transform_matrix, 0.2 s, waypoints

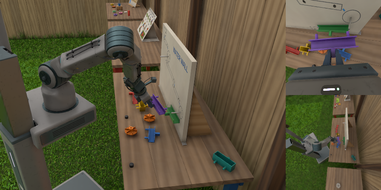R 475 -195 195, 51 -10 -85, -37 -92 -11, 13. Base. Camera -401 -986 967, 61 60 -52, 71 -71 2
matrix: 0.775 -0.369 0.513 0.475 -0.373 -0.922 -0.101 -0.195 0.511 -0.113 -0.852 0.195; gripper: 0.013
base: 0.000 0.000 0.000

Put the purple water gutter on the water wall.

matrix: 0.697 -0.515 0.500 0.516 -0.502 -0.847 -0.173 -0.164 0.512 -0.130 -0.849 0.215; gripper: 0.000
